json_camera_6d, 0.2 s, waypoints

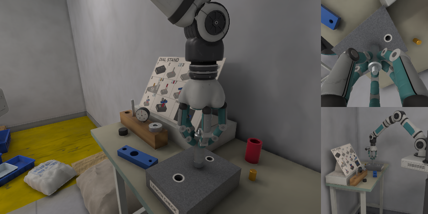R 97 77 404, 3 95 32, 60 24 -77, 22, tips 0 -19 147, 19 -5 147, 11 16 147, -10 16 147, -18 -4 146. Camera 342, -2 -95 -32
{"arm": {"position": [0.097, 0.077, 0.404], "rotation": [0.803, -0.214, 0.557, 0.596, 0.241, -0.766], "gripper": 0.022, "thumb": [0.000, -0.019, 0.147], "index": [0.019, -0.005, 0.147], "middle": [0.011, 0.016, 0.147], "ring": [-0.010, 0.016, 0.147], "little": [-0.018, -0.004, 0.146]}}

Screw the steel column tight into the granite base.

{"arm": {"position": [0.096, 0.077, 0.406], "rotation": [0.981, -0.084, 0.175, 0.192, 0.315, -0.929], "gripper": 0.007, "thumb": [0.000, -0.013, 0.143], "index": [0.010, -0.004, 0.143], "middle": [0.008, 0.007, 0.142], "ring": [-0.006, 0.008, 0.143], "little": [-0.010, -0.004, 0.142]}}
